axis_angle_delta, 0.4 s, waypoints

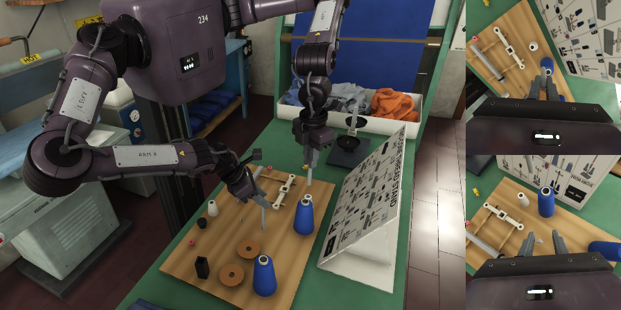R 368 -41 153, 38 44 -81, 75 -66 0, 36. L 450 72 250, 0 0 -100, 93 -36 0, 11. Base. Camera 750 -550 756, -57 59 -57, 76 64 -9

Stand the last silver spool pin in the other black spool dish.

right position: -0.9 0.6 -1.0; rotation: -0.75 0.66 0.01 22.4
left position: 2.7 2.9 0.3; rotation: 0.00 0.00 1.00 44.5; gripper: 0.0
base: 0.0 0.0 0.0
